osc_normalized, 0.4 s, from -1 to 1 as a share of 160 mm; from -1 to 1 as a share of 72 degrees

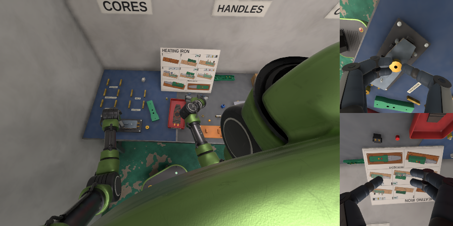R 476 -430 150, 72 -39 -57, 46 89 -3, 53, tips 0 -36 133, 12 35 134, -12 35 134. L 576 80 49, -4 0 -100, 100 -3 -4, 16, tips 0 17 130, 12 -16 130, -12 -15 130. Base. Head -28 63. Camera 88 -31 945, 39 -21 -89, -48 -88 0

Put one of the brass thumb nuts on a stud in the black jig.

[0.000, 0.000, 0.000, 0.000, 0.000, 0.000, 0.15, 0.000, 0.000, 0.000, 0.000, 0.000, 0.000, 0.000, 0.000, 0.000, 0.003, 0.009, -0.001, 0.000, 0.003, 0.357, 0.56, 0.000, 0.042, 0.002, 0.000, -0.032, 0.001, 0.000, -0.043, 0.001, 0.000, 0.000, 0.000, 0.000, 0.000]
